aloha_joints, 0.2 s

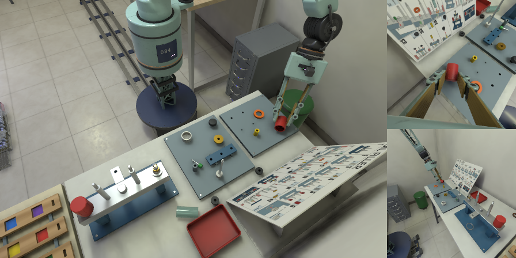R joints -23 46 103 -55 36 123, 846 171 46, 30 -39 -87, -80 -60 0, 40. Torso joints 153. Base. Camera 1126 -412 764, -48 28 -83, 51 86 0
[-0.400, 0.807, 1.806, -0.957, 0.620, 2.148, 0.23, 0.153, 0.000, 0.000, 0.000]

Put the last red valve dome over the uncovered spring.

[-0.380, 0.777, 1.797, -0.878, 0.639, 2.009, 0.18, 0.153, 0.000, 0.000, 0.000]
